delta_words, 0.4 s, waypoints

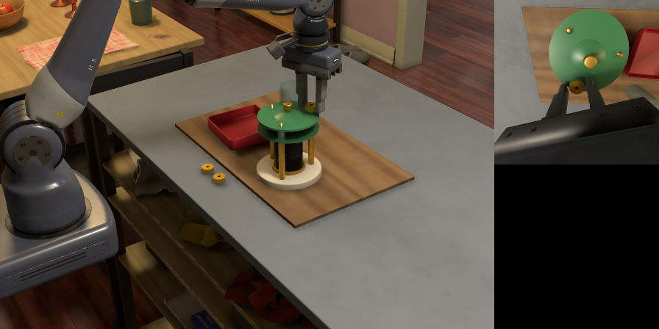R 100 677 1330, 0 100 -1, -76 1 64, 32. Base. Camera 842, -2 52 85, 100 4 0

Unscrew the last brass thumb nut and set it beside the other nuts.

R down 1 away 1 tipaway 0 close 32 B500500500
